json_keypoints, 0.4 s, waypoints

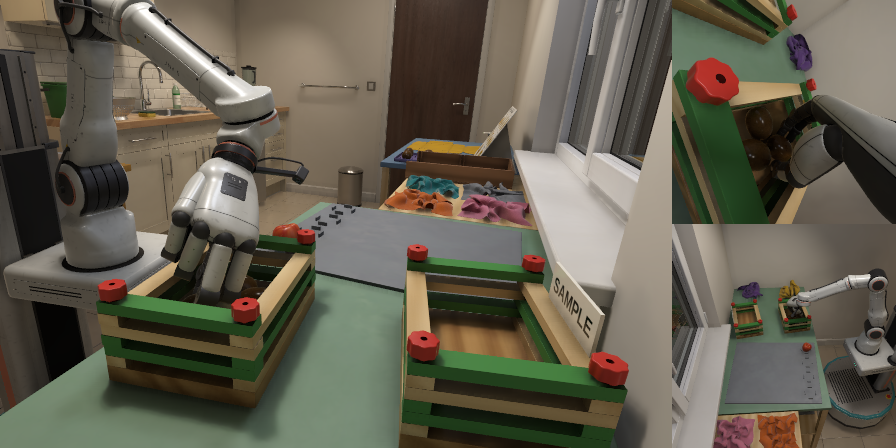R 492 -314 53, -36 -20 -91, 49 -87 0, 48, tips 20 36 176, 34 104 178, 9 106 177, -15 61 79, -31 60 73. Base. Camera 765 -777 347, -18 93 -32, 98 20 4
{"arm": {"points": [534.6, -289.4, 162.3, 475.3, -284.4, 52.7, 508.5, -343.3, 53.0], "thumb": [20.2, 35.9, 175.9], "index": [34.0, 103.9, 178.2], "middle": [9.0, 105.7, 177.0], "ring": [-14.6, 61.2, 79.4], "little": [-31.4, 59.5, 72.5]}, "base": [0.0, 0.0, 0.000]}

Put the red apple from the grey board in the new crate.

{"arm": {"points": [533.5, -289.9, 173.1, 473.8, -281.9, 63.1, 509.8, -345.3, 63.1], "thumb": [21.2, 30.4, 176.4], "index": [34.0, 104.0, 178.1], "middle": [9.0, 103.5, 177.5], "ring": [-14.5, 58.2, 88.7], "little": [-30.2, 55.5, 81.1]}, "base": [-0.1, 0.0, 0.000]}
